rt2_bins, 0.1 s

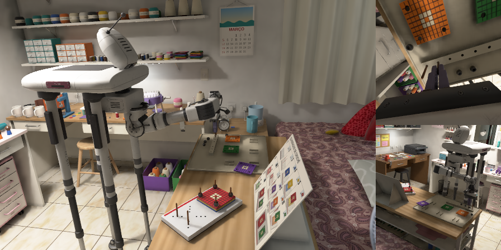R 561 407 71, 1 0 -100, 0 -100 0, 5. Base. Camera 923 -1232 723, -30 89 -34, 95 30 -5

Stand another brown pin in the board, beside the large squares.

0 129 123 136 128 128 126 255 128 128 128
